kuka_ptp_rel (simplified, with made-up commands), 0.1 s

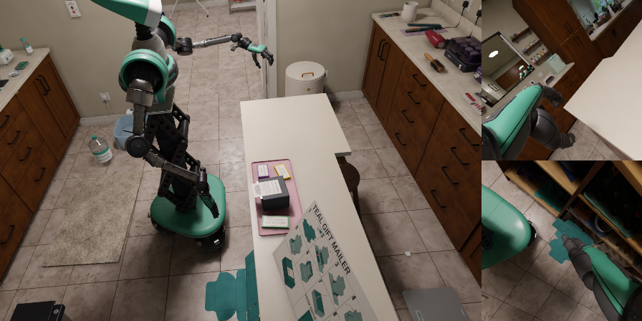R joints -23 39 -10 78 40 -56 1, 136 -402 675, -66 1 -75, 75 0 -66, 29, tips 56 104 74, 27 143 97, 4 154 102, -17 145 97, -40 123 85. L joints 19 49 -15 100 68 -43 -17, 562 256 1082, 37 -21 -91, -79 45 -42, 62, tips 14 -8 124, 24 -86 125, 6 -85 125, -10 -40 66, -21 -39 60. Torso joints 412. Base. Camera 401 -1502 2007, -2 73 -68, 99 -6 -8

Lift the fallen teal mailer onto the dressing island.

R: PTP_REL {A1 0.09, A2 0.07, A3 -0.11, A4 -0.05, A5 0.07, A6 0.12, A7 0.04}
R: GRIP(28.8)
L: PTP_REL {A1 0.34, A2 0.15, A3 0.34, A4 0.48, A5 -0.09, A6 -0.67, A7 0.53}
L: GRIP(63.2)
SET_torso({t1 -5.0})
